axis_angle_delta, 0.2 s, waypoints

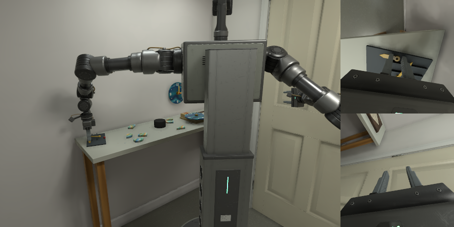R 310 -480 234, 97 16 -17, 17 3 99, 48. L 246 733 22, 0 0 -100, 95 31 0, 22. Base. Camera -994 248 504, 96 -1 -26, -1 -100 -2

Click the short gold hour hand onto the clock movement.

right position: 0.0 0.0 0.0
left position: 0.0 0.0 0.0; rotation: -0.01 -1.00 0.07 0.1
base: 0.0 0.0 0.0
